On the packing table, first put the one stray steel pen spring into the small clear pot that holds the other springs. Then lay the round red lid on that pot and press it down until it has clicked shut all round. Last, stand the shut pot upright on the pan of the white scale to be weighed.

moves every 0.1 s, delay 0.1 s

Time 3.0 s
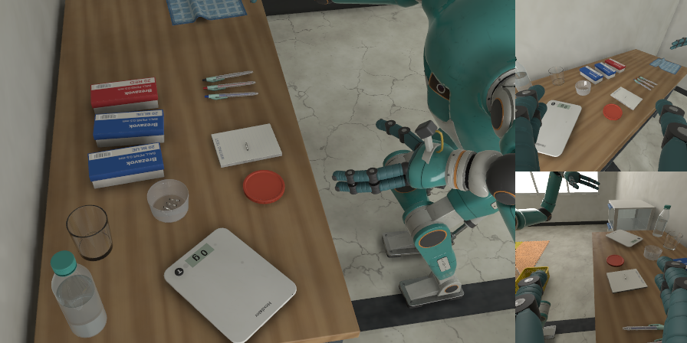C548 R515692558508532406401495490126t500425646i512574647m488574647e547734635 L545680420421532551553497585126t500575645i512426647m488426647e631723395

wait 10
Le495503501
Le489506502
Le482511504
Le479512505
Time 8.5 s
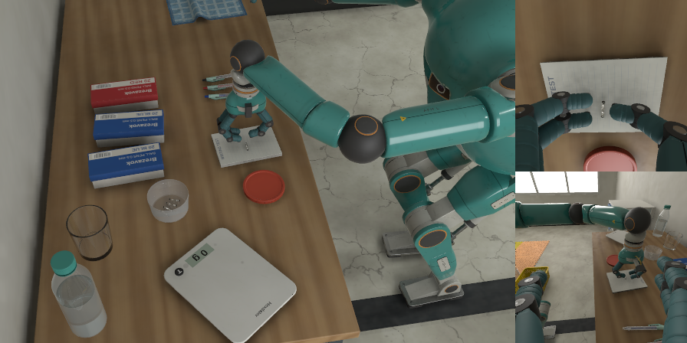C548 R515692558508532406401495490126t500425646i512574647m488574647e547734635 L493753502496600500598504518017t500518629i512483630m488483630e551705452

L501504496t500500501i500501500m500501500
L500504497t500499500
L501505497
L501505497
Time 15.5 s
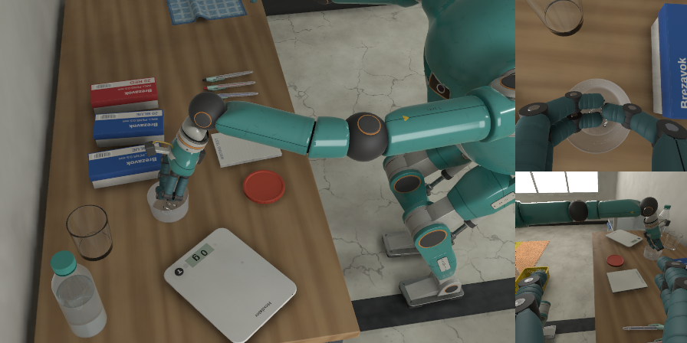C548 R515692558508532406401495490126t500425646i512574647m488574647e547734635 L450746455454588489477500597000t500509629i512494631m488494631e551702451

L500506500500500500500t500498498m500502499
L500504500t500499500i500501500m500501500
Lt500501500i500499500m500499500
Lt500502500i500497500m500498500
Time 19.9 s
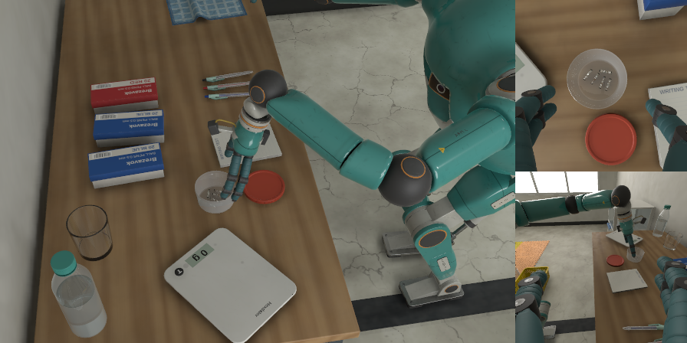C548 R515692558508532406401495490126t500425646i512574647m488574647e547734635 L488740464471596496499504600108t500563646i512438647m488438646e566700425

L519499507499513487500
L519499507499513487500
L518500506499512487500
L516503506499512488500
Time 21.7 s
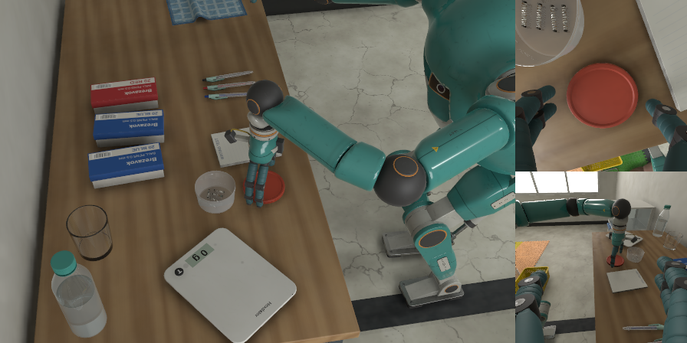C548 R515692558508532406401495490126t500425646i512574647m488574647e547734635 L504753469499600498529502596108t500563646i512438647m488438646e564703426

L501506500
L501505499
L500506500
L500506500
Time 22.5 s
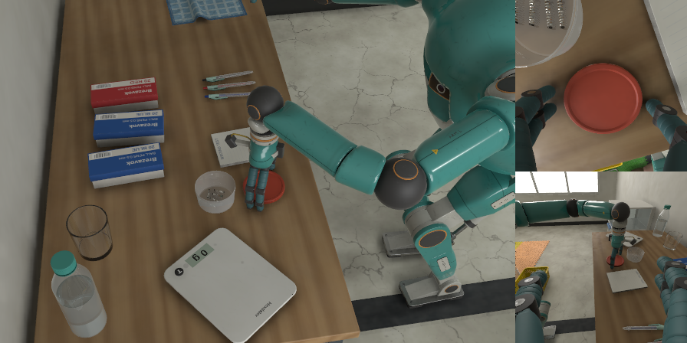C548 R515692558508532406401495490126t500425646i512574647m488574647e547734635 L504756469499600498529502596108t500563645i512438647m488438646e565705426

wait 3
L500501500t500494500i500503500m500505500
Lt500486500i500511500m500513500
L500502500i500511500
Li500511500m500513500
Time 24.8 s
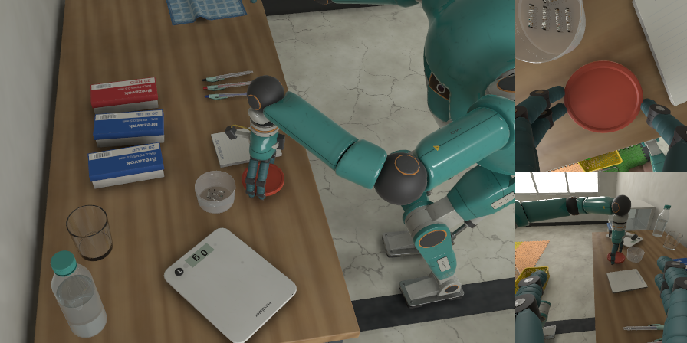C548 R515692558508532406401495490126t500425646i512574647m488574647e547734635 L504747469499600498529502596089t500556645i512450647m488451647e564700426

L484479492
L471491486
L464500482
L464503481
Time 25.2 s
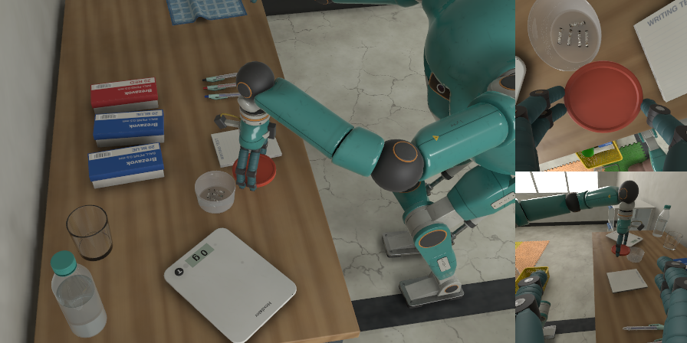C548 R515692558508532406401495490126t500425646i512574647m488574647e547734635 L495739465500600498529502596089t500556645i512450647m488451647e560696433

L473503485
L482503491
L491502495
hold
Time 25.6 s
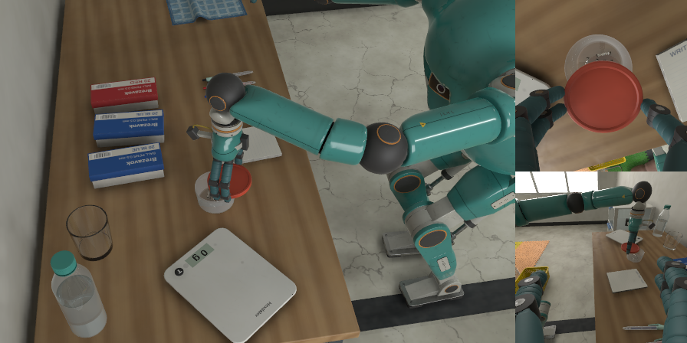C548 R515692558508532406401495490126t500425646i512574647m488574647e547734635 L485740459500600498529502596089t500556645i512450647m488451647e556696439

hold
L500500500
L498500501
L493501502
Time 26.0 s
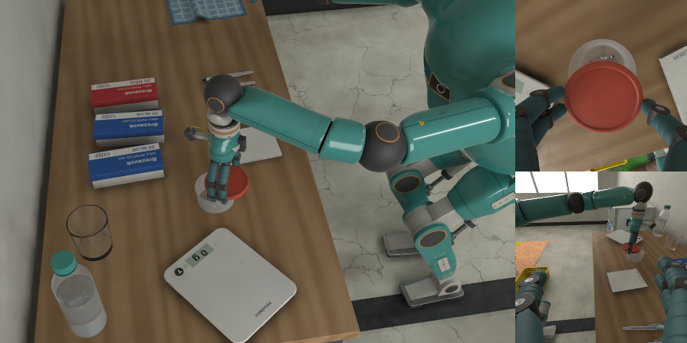C548 R515692558508532406401495490126t500425646i512574647m488574647e547734635 L485740459499600498529502596089t500556645i512450647m488451647e556696440

L488502502
L486505503
L486506503
L491507502
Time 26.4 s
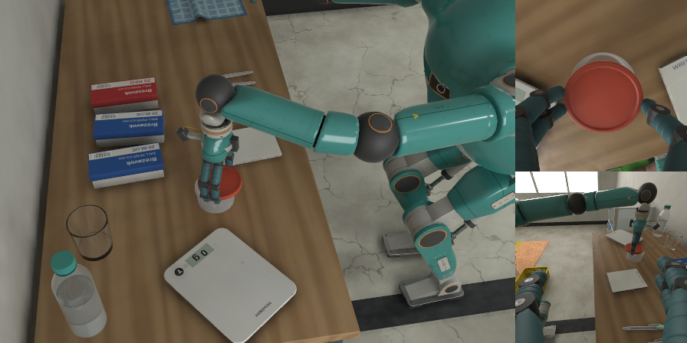C548 R515692558508532406401496490126t500425646i512574647m488574647e547734635 L480742460500600498529502596089t500556645i512450647m488451647e552695449

L497507501
L500507499
L500506499
hold
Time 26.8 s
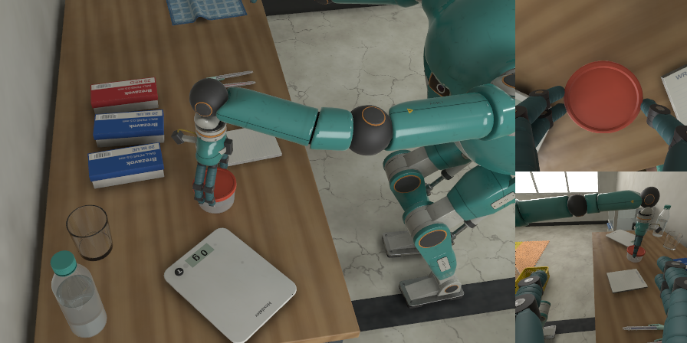C548 R515692558508532406401495490126t500425646i512574647m488574647e547734635 L478744460499600498529502596089t500556645i512450647m488451647e552696450

L500503500501500500500
hold
hold
L501497500
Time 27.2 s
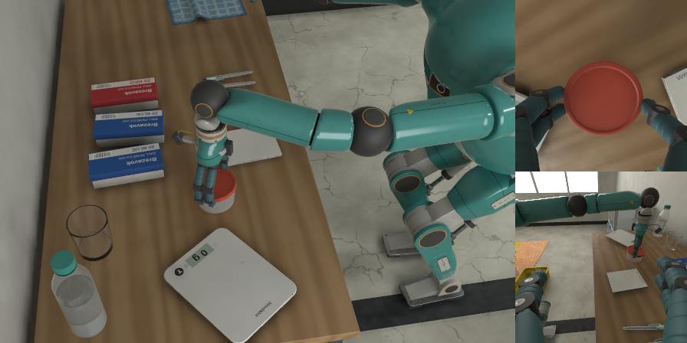C548 R515692558508532406401495490126t500425646i512574647m488574647e547734635 L478745460499600498529502596089t500556645i512450647m488451647e552696450

L503492499
L508490497
L513491496
L515494495
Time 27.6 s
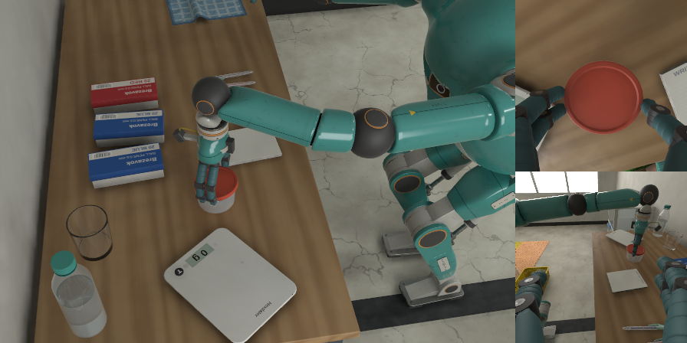C548 R515692558508532406401496490126t500425646i512574647m488574647e547734635 L480742459499600498529502596089t500556645i512450647m488451647e554695444

L514496495
L509498497
hold
hold
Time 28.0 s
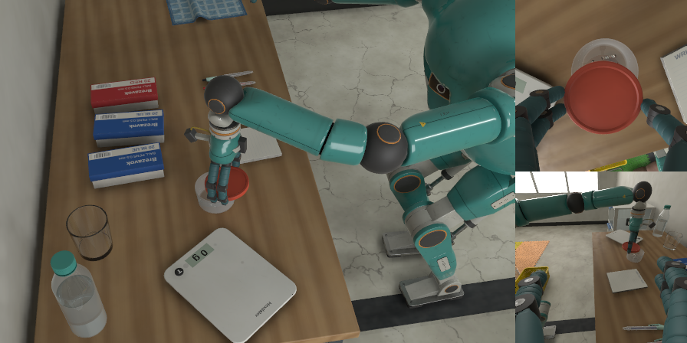C548 R515692558508532406401495490126t500425646i512574647m488574647e547734635 L485740458499600498529502596089t500556645i512450647m488451647e557696438

hold
L493501502
L487503505
L484506506
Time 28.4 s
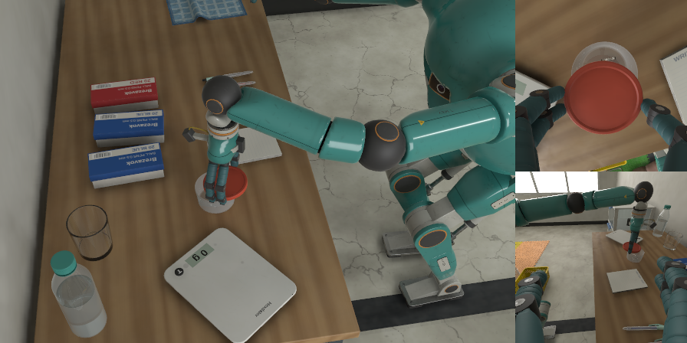C548 R515692558508532406401495490126t500425646i512574647m488574647e547734635 L482741459499600499529502596089t500556645i512450647m488451647e555695443

L484507505499500500500
L490507503499500500500
L497507501
L500507499
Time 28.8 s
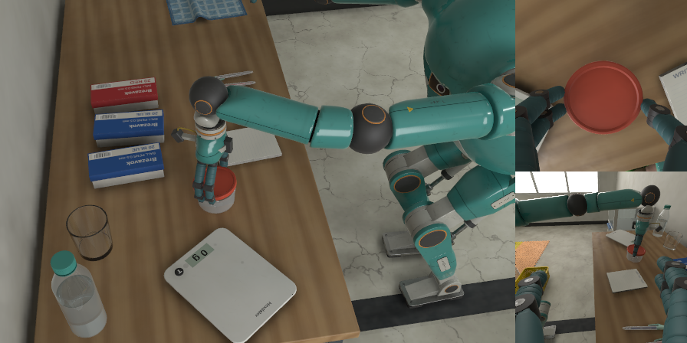C548 R515692558508532406401495490126t500425646i512574647m488574647e547734635 L478744460500600498529502596089t500556645i512450647m488451647e552696451

L500506499
L500504500
hold
hold
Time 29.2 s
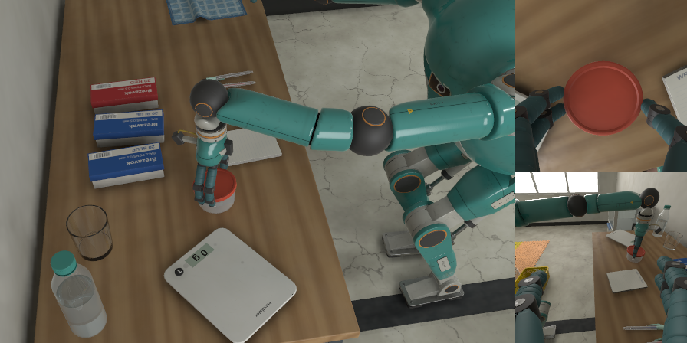C548 R515692558508532406401495490126t500425646i512574647m488574647e547734635 L478745460499600497529503596089t500556645i512450647m488451647e552696450

L501497500
L502492500
L507490498
L513490496
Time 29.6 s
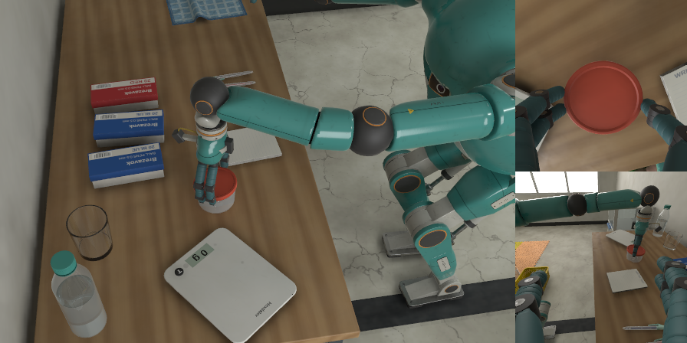C548 R515692558508532406401496490126t500425646i512574647m488574647e547734635 L479743460500600498529503596089t500556645i512450647m488451647e552696450

L515493495
L514496495
L509499497
hold
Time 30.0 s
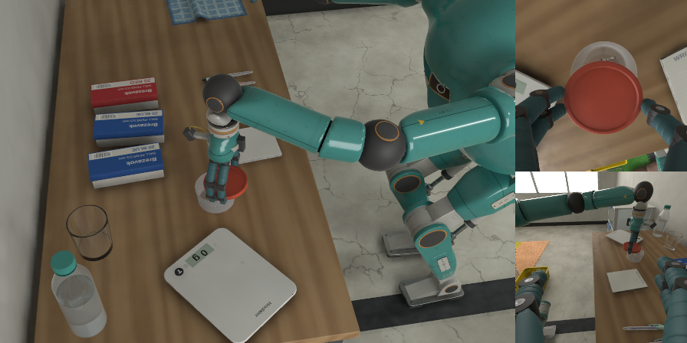C548 R515692558508532406401495490126t500425646i512574647m488574647e547734635 L485740458499600498529502596089t500556645i512450647m488451647e556695439

hold
hold
L494501503
L488503505
L484505505
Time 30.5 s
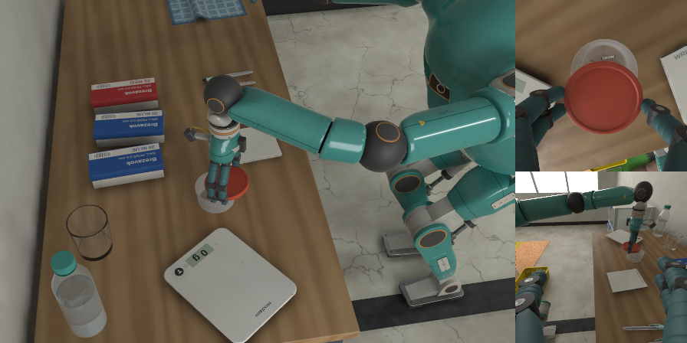C548 R515692558508532406401495490126t500425646i512574647m488574647e547734635 L483740459500600498529502596089t500556645i512450647m488451647e555695443

L485506504
L491507503
L497507501
L499507499
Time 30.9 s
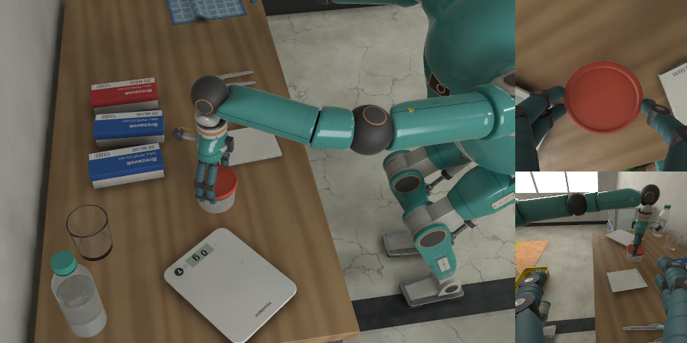C548 R515692558508532406401495490126t500425646i512574647m488574647e547734635 L478743460500600498529502596089t500556645i512450647m488451647e552696450

L500506499
L500504500
hold
L500503500
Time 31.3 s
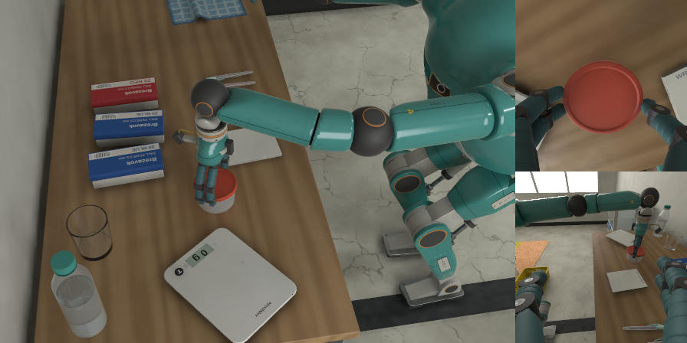C548 R515692558508532406401495490126t500425646i512574647m488574647e547734635 L478744460499600497529503596089t500556645i512450647m488451647e552696450

hold
hold
L500499500
L500495500
L500495499
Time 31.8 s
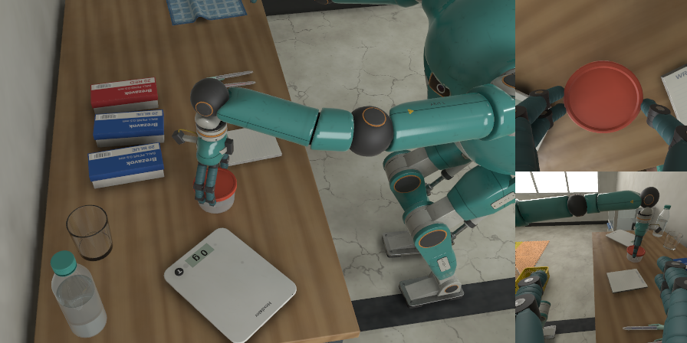C548 R515692558508532406401496490126t500425646i512574647m488574647e547734635 L478744460500600497529503596089t500556645i512450647m488451647e552696450

hold
L500502499
L500505499
L500506499
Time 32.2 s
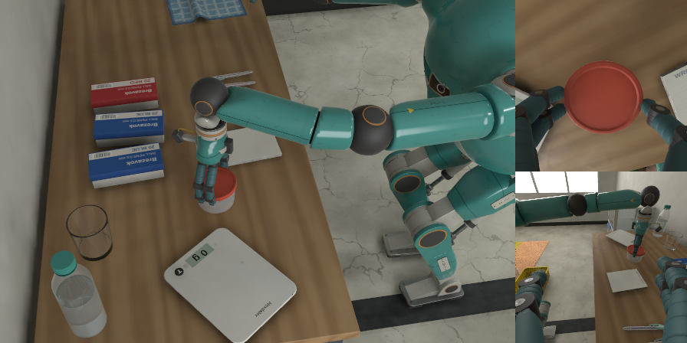C548 R515692558508532406401495490126t500425646i512574647m488574647e547734635 L478744460500600498529502596089t500556645i512450647m488451647e552695450

L500504500
L500502500
L500501500
hold
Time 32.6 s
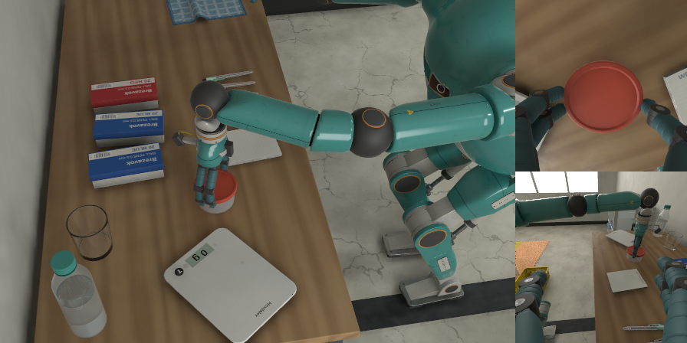C548 R515692558508532406401495490126t500425646i512574647m488574647e547734635 L478745460500600498529502596089t500556645i512450647m488451647e552696450

hold
Lt500495500i500504500m500504500
Lt500501500i500500501m500500501
Lt500502500i500498500m500498500
Lt500502500i500497500m500497500
Lt500503500i500496500m500496500
Lt500506500i500492500m500491500
Li500491500m500490500
Lt500503500
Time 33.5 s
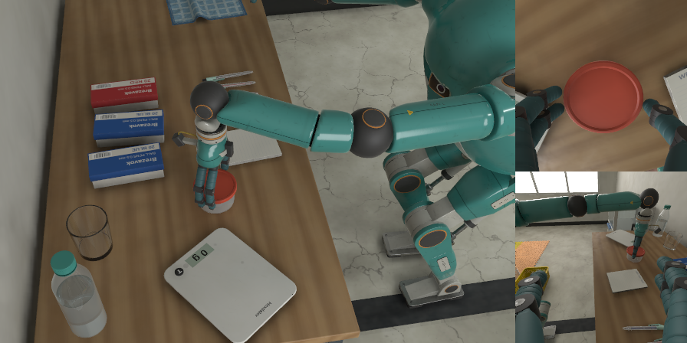C548 R515692558508532406401495490126t500425646i512574647m488574647e547734635 L478745460500600498529502596101t500562645i512443647m488444647e552697449

hold
hold
hold
hold
L500495500
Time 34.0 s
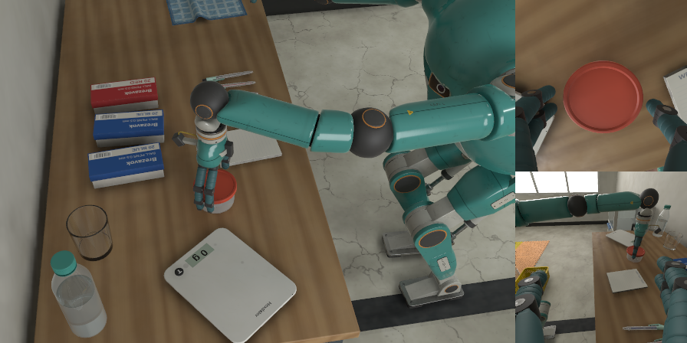C548 R515692558508532406401495490126t500425646i512574647m488574647e547734635 L478745460500600498529502596108t500563645i512438647m488438647e552697449

L500488500
L500485496501499503500
L500489489502496508500
L500495483503494511500
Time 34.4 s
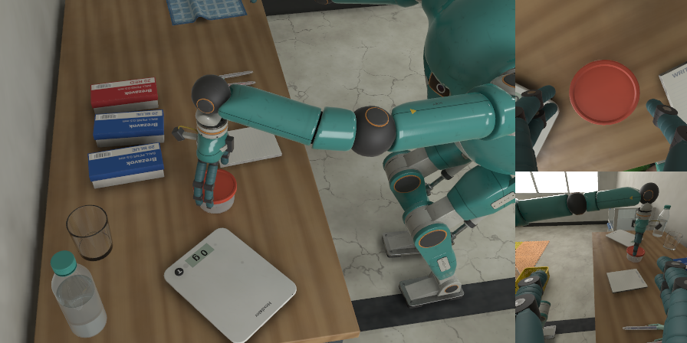C548 R515692558508532406401495490126t500425646i512574647m488574647e547734635 L478740458494600499526503596108t500564645i512438647m488438647e554695444

L500498481504493514500
L500499480504493515500
L500500479504493515500
L500501481504493514500
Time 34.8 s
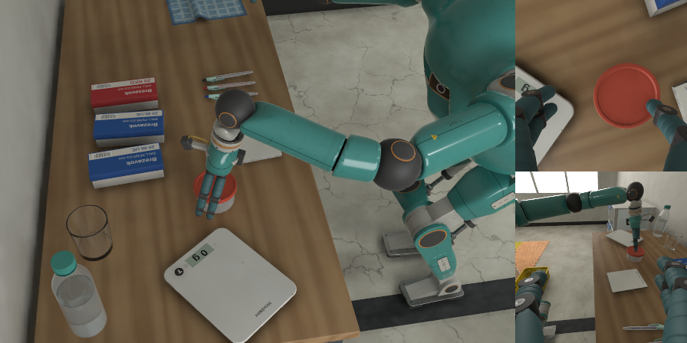C548 R515692558508532406401495490126t500425646i512574647m488574647e547734635 L478740449472596503516502599108t500564645i512438647m488438647e564698426

L500501484503494512500
L500503489502496509500
L500508494501498505500
L500509497
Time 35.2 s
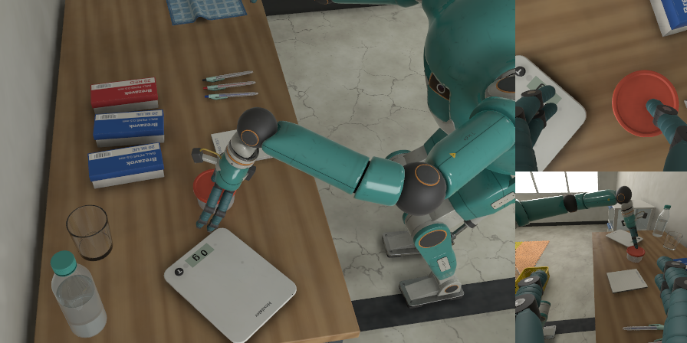C548 R515692558508532406401495490126t500425646i512574647m488574647e547734635 L477741444459591503509500600108t500564645i512438647m488438647e572701418

hold
hold
hold
L500502500
L500505500
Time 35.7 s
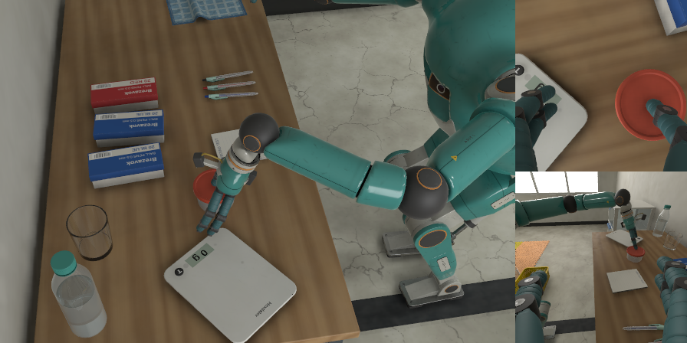C548 R515692558508532406401495490126t500425646i512574647m488574647e547734635 L477742444459591503509500600108t500564645i512438647m488438647e572701418

L500507500
L500508499
L500511499
L500513499t500499501
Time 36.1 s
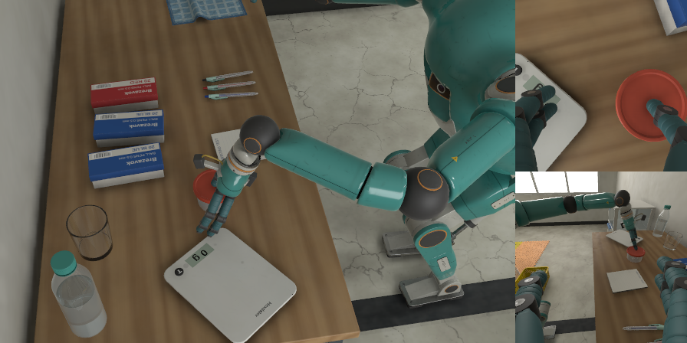C548 R515692558508532406401495490126t500425646i512574647m488574647e547734635 L477743444458591505509499600109t500564645i512438647m488438647e572702417

L500515499t500498501
L500517499t500497501
L500519500
L500521500t500495502
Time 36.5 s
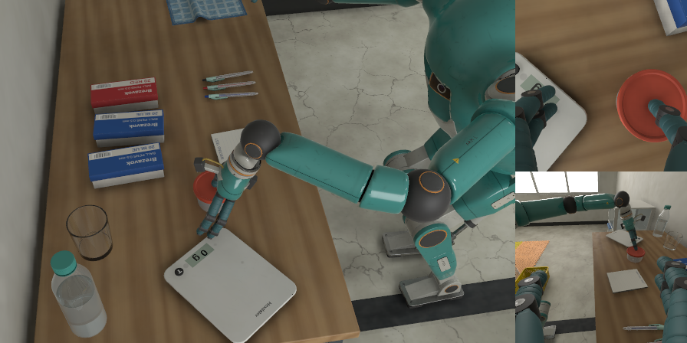C548 R516692558508532406401495490126t500425646i512574647m488574647e547734635 L477744443457590507509497600110t500566645i512438647m488438647e573703417

L500522500
L500523500t500494502
L500523500
L500523500t500492503
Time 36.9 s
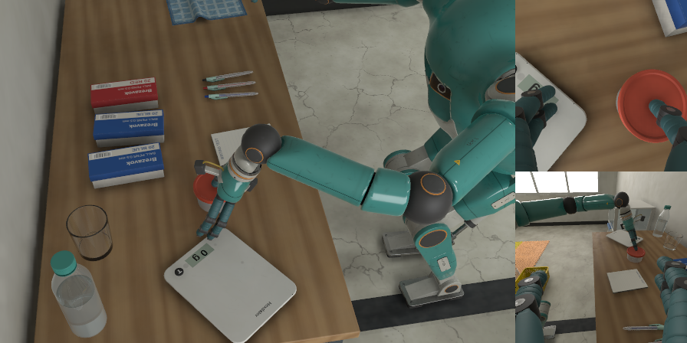C548 R516692558508532406401495490126t500425646i512574647m488574647e547734635 L477745443457590509509494599111t500567644i512438647m488438647e573703416

Lt500491503
Lt500490503
Lt500489503
L500518500492501498500t500492504i500497500m500497500
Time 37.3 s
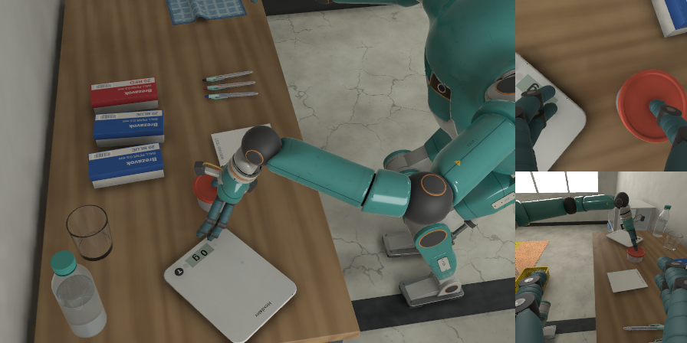C548 R516692558508532406401495490126t500425646i512574647m488574647e547734635 L477745443457590510509493599111t500567644i512438647m488438647e574704416

L500511500492504498500
L500500501492508498500
L501488505493512499500
L502484515494514501500
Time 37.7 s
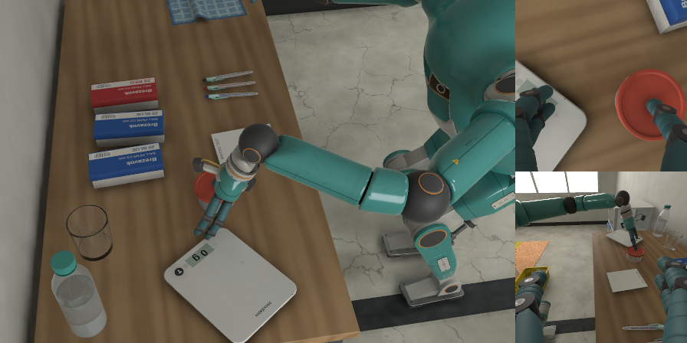C548 R515692558508532406401496490126t500425646i512574647m488574647e547734635 L477743444459591511520497598108t500561648i512435647m488436647e573702417

L502488532497516502500t500502499
L502500537499515501500t500506498
L501508531499512501500
L501515518499507500500t500504498
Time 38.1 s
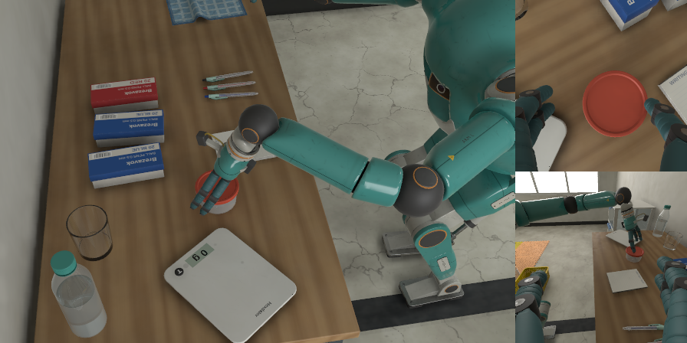C548 R515692558508532406401495490126t500425646i512574647m488574647e547734635 L478741458460590518540500592111t500564647i512435647m488435647e570702420

L501523508500503500500
L500525502
L500520499
L500512499
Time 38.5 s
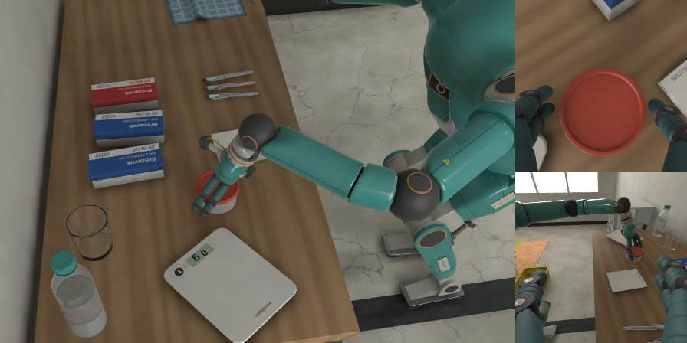C548 R515692558508532406401495490126t500425646i512574647m488574647e547734635 L478750460461590519543500590113t500566645i512435647m488435647e570707420

L500505500
L500502500
hold
hold
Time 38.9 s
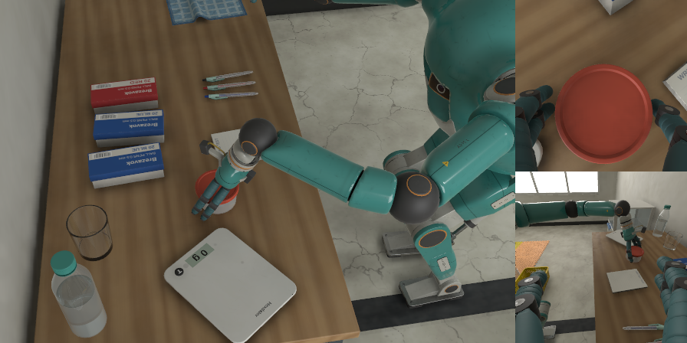C548 R515692558508532406401495490126t500425646i512574647m488574647e547734635 L478752460461590519543500590113t500566645i512435647m488435647e570708420

Lt500491500i500508500m500508500
Lt500487500i500511500m500511500
Li500511500m500511500
Lt500493500i500511500m500511500
Lt500496500i500511500m500511500
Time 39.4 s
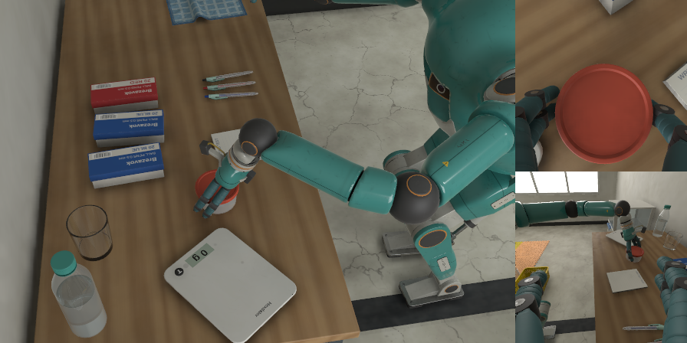C548 R515692558508532406401495490126t500425646i512574647m488574647e547734635 L478752460461590519543500590091t500554645i512446647m488446647e570708420

Lt500496500i500511497m500511497
Lt500494500
Lt500503500i500499500m500500501
Lt500498501i500500502m500502502
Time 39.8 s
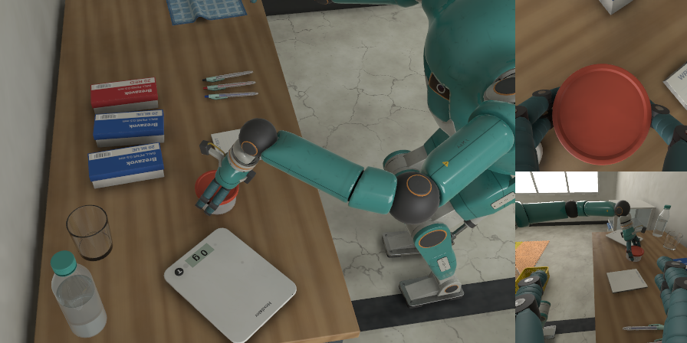C548 R515692558508532406401495490126t500425646i512574647m488574647e547734635 L478752460461590519543500590082t500553645i512454645m488453645e570708420

Lt500496501i500503502m500505502
L501495499500498500500
L501487497500495500500t500492500i500508500m500509500
L502480492500491500500
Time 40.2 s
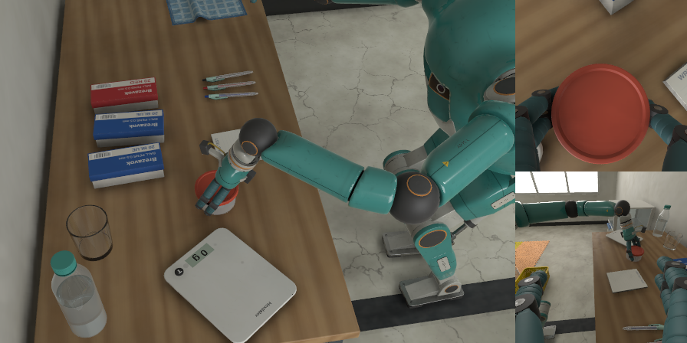C548 R515692558508532406401496490126t500425646i512574647m488574647e547734635 L478750460460590518540500591084t500554646i512453646m488452647e570706419

L505475484500487500500
L507478473500484500500
L510488461500483500500
L512496453500482500500
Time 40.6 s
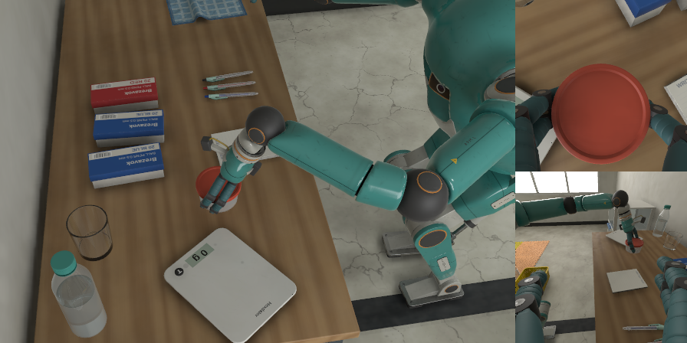C548 R515692558508532406401495490126t500425646i512574647m488574647e547734635 L481741450457590509521500598082t500552645i512453646m488453647e575702415

L513500450500482499500
L513501450500482499500
L512500451499482500500
L512500452499482500500
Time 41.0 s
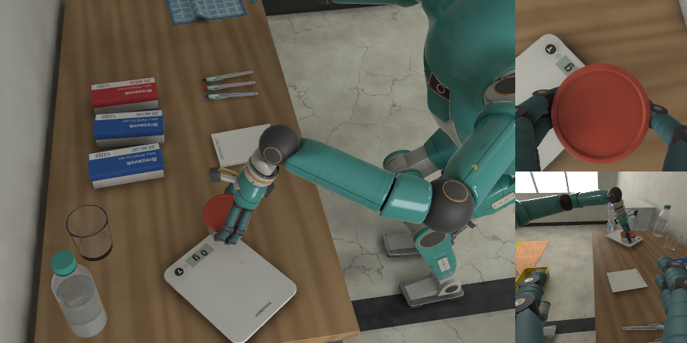C548 R515692558508532406401496490126t500425646i512574647m488574647e547734635 L487741428457590497493500600082t500552645i512453646m488453647e584700408

L511500455500483500500
L509503461500486500500
L507506470500491500500
L506508479500495500500
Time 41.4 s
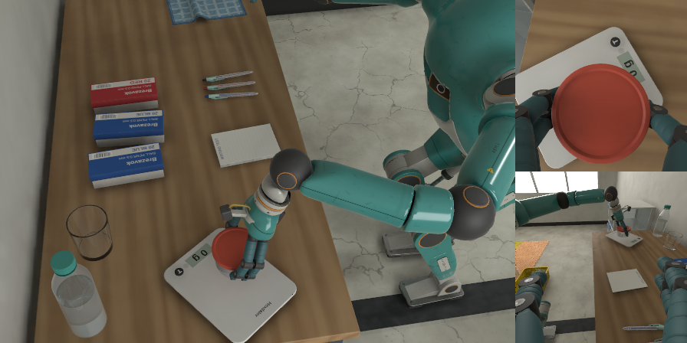C548 R515692558508532406401495490126t500425646i512574647m488574647e547734635 L491741411458590488472500596082t500552645i512453646m488453647e589699405

L504511485499498500500
L502509491
L501505496
hold
